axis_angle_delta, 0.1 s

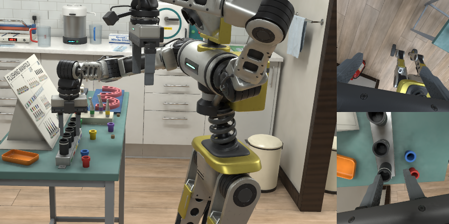R 478 -117 107, 0 0 -100, -100 9 0, 40. L 338 272 389, 0 0 -100, 0 -100 0, 110. Base. Camera 595 1270 626, -30 -91 -30, -95 30 5

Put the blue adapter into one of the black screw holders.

right position: -2.8 -0.4 -0.4; rotation: 0.00 0.01 1.00 22.1
left position: 0.0 0.0 0.0
base: 0.0 0.0 0.0
